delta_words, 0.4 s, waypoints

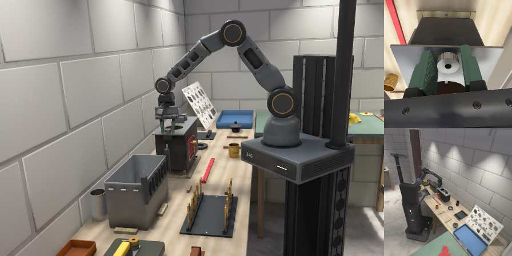R -117 365 1365, -1 100 0, -100 -1 -1, 33. Base. Camera 594, -1 26 97, 100 4 0

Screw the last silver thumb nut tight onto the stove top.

R up 1 ccw 50
